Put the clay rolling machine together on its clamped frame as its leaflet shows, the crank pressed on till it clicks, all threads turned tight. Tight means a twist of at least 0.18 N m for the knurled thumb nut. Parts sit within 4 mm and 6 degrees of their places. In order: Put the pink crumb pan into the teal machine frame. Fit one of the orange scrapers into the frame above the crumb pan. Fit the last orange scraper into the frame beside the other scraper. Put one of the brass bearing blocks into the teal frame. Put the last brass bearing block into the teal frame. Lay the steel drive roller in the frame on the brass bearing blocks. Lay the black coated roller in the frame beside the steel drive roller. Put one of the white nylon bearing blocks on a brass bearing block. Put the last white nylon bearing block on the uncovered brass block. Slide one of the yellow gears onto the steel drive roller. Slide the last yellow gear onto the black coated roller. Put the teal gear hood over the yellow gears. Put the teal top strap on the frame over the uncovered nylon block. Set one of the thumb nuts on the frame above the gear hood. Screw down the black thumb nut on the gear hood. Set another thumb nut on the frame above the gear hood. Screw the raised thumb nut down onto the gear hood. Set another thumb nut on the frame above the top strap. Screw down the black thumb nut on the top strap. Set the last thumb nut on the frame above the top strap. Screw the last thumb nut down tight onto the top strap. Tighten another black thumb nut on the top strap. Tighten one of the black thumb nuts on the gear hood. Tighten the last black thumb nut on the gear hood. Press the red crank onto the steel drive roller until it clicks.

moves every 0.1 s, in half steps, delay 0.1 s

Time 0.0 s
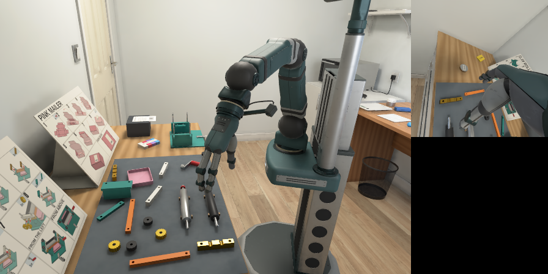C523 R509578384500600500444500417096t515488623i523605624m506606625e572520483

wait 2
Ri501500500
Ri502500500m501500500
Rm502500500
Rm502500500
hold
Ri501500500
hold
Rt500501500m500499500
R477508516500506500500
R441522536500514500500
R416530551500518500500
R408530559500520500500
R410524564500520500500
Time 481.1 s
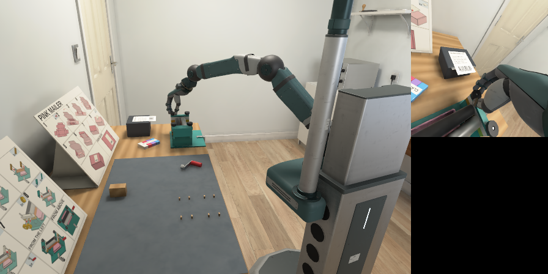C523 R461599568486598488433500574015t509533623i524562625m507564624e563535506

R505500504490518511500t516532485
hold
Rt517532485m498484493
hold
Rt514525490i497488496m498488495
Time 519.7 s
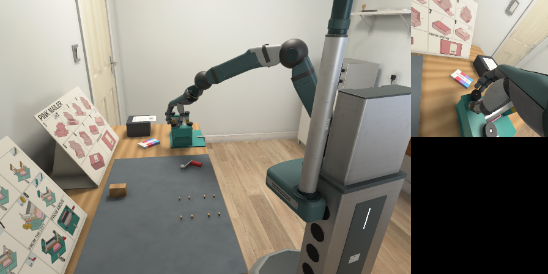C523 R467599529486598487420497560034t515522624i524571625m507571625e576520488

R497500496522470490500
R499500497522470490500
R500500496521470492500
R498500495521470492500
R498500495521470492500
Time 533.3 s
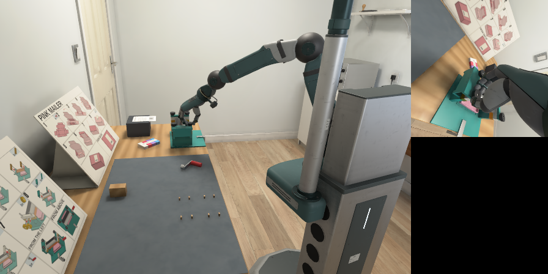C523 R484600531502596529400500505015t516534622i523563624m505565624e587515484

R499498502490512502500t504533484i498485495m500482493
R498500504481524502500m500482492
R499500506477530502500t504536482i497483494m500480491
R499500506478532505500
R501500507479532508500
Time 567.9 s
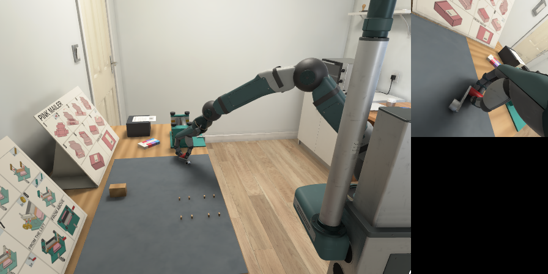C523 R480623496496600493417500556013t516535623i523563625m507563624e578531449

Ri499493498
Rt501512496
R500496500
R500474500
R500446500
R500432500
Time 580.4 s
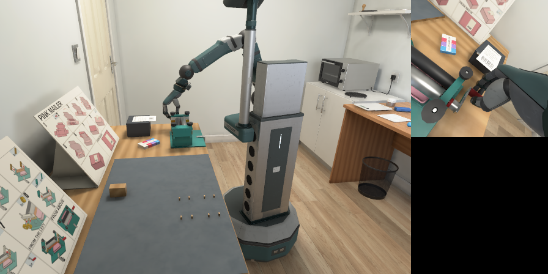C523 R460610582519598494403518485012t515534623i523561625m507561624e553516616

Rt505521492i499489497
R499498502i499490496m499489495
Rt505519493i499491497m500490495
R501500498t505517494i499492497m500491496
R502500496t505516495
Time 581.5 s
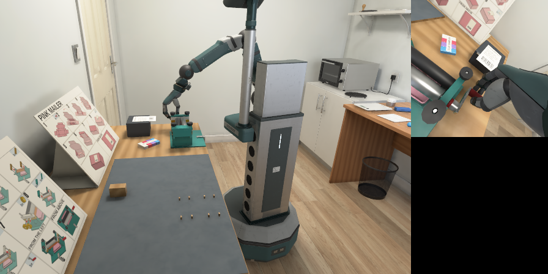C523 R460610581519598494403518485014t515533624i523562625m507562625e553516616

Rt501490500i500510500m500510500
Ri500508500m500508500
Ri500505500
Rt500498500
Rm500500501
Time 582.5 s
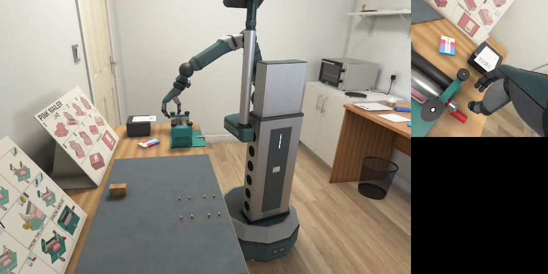C523 R459606583519598494403518486034t515522624i524571625m507572625e555515617

R515442529500506500500
R528430540500506500500
R537426544500508500500
R538426546500508500500
R538426546500508500500
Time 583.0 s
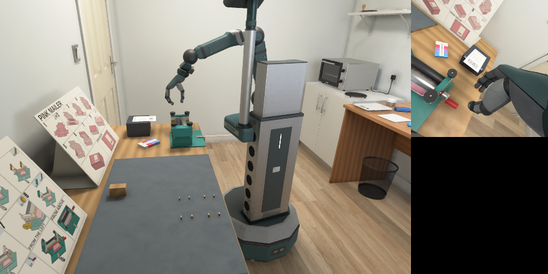C523 R465590591518598493402518491034t515522624i524571625m507571626e566512621

R537430544501508498500
R524452529501506498500
R510478516
hold
R501498503
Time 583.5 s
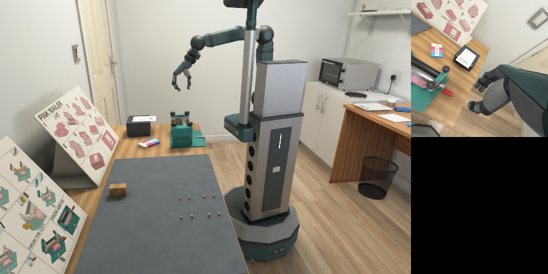C523 R472576599518598492402518497034t515522624i524571625m507571626e578510624

hold
hold
hold
hold
hold
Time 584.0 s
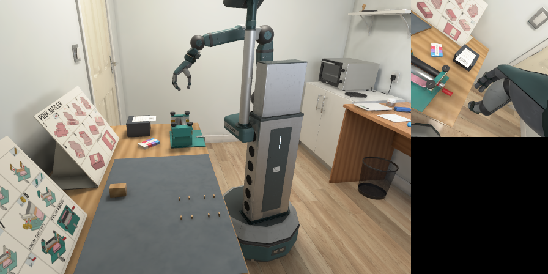C523 R472575600518598492402518497034t515522624i524571625m507571625e578510624

hold
hold
hold
hold
hold
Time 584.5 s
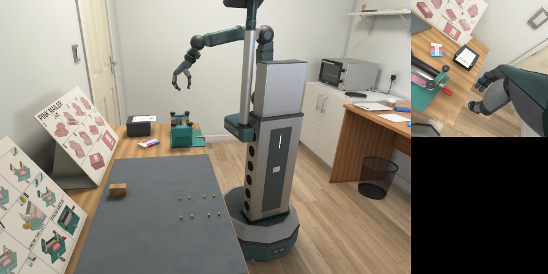C523 R472575600518598492402518497034t515522624i524571625m507571625e578510624

done
